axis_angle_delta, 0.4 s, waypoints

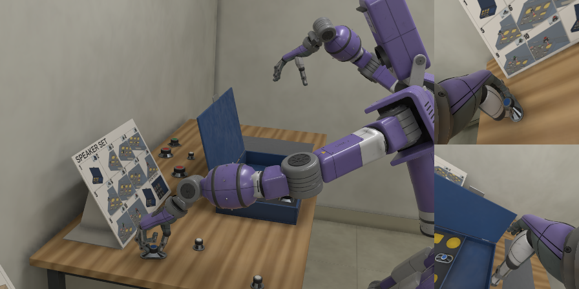R 538 -188 396, 0 0 -100, 100 0 0, 96, tips 15 -12 123, 21 106 124, 4 106 125, -13 107 122. L 603 560 28, 0 0 -100, -90 -43 0, 19, tips 15 -31 124, 24 -66 125, 6 -65 125, -10 -40 63. Base. Camera -154 1577 771, 46 -83 -32, -86 -50 4

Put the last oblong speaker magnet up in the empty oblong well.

right position: 0.0 0.0 0.0
left position: 0.0 0.0 0.2; gripper: 0.4; thumb: 0.2 -1.9 -0.7; index: -0.2 0.9 -0.3; middle: -0.1 0.9 -0.4; ring: 0.0 0.0 -0.5
